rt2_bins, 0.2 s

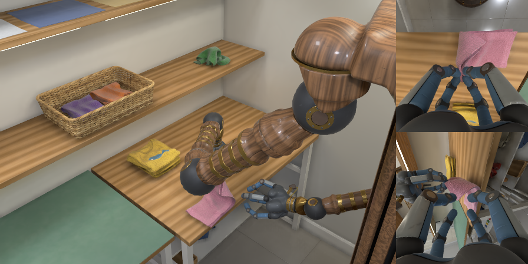R 457 -43 102, 94 14 -31, -32 67 -67, 44, tips 0 -32 179, 31 0 179, 0 31 178, -31 0 179. L 629 -37 124, 0 -8 -100, -71 70 -5, 8, tips 0 14 175, 11 -4 174, 1 -14 174, -14 0 174. Base. Camera -220 915 1196, 59 -59 -55, -72 -70 -3

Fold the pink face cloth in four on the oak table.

0 128 128 128 128 128 128 198 128 128 128 128 128 128 128 128 128 128 128 128 128 132 128 115 128 129 255 128 128 128 128 128 128 128 128 128 128 128 128 128 128 128
